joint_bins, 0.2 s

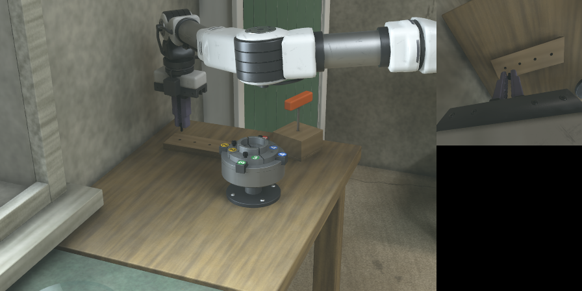R joints -3 87 94 73 92 85 51, 756 -343 65, 0 0 -100, -86 51 0, 9. Torso joints 662. Base. Camera 695 1112 687, -1 -90 -43, -100 3 -3

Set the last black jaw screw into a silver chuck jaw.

102 135 126 170 125 132 156 0 128 128 128 128
